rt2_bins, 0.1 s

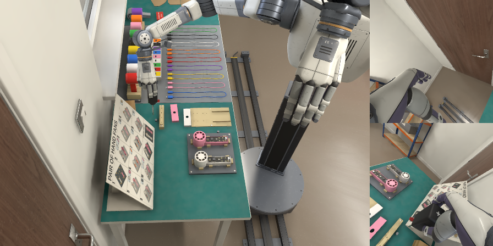R 265 -613 267, -1 -1 -100, 83 56 -1, 36, tips 15 21 124, 24 71 125, 6 72 125, -10 43 55, -22 42 51. L 597 -69 831, 0 0 -100, -100 0 0, 96, tips 15 12 123, 21 -106 124, 4 -106 125, -13 -107 122, -28 -104 102. Base. Camera 1110 -102 1342, -55 -23 -80, -41 91 2

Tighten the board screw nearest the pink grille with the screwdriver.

0 127 146 128 128 128 130 199 128 128 128 128 128 128 128 128 128 128 128 128 128 128 128 128 128 128 128 128 128 0 128 128 128 128 128 128 128 128 128 128 128 128 128 128 128 128 128 128
